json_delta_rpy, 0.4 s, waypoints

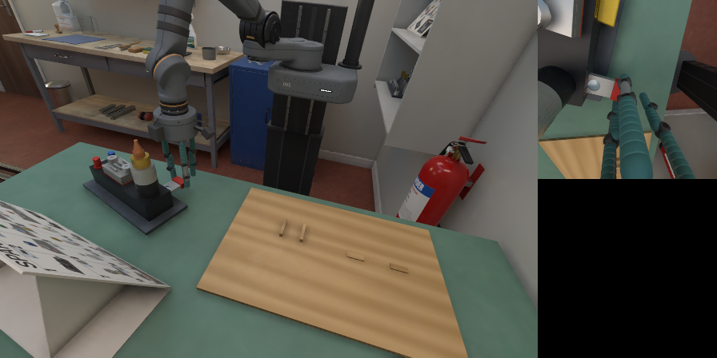R 492 -233 58, 0 0 -100, -75 -66 0, 47. Base. Camera 1008 124 507, -78 -16 -60, -26 96 8

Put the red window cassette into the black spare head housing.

{"arm": {"position": {"x": 3.1, "y": -1.0, "z": 0.0}, "rotation": {"roll": 0.0, "pitch": 0.0, "yaw": -0.4}, "grip": 0.32}, "base": {"forward": 0.0, "left": -0.2, "turn_left": 0.0}}
